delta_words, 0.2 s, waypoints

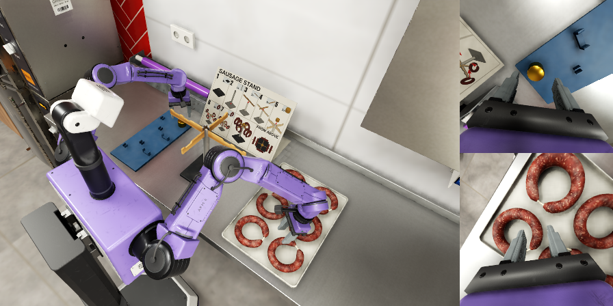R 232 1032 530, -30 95 -5, -18 0 98, 43. L -198 1023 1144, 0 100 0, -99 0 -14, 68. Base. Camera 1104, 3 75 66, 100 -4 0

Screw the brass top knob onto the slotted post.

R left 1 L right 1 down 6 near 1 tipaway 0 B501500500
